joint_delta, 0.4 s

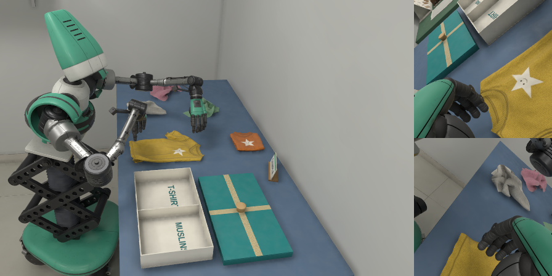R joints 80 43 -61 128 98 -76 -23, 342 -6 101, 0 0 -100, -22 98 0, 47, tips 15 16 124, 21 78 126, 4 77 126, -13 78 122, -28 80 109. L joints 84 34 -55 77 93 -81 -41, 607 108 96, -1 0 -100, -23 97 0, 46, tips 15 -16 124, 21 -78 125, 4 -77 125, -12 -78 121, -28 -80 109. Torso joints 160. Base. Camera 652 -1448 990, 1 85 -52, 100 3 7

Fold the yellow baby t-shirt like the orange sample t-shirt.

R447460429499391552505501t500499500i500500500m500500500r500500500l500500500 L437506489521466559495500t500500500i500500500m500500500r500500500l500500500 B500500500
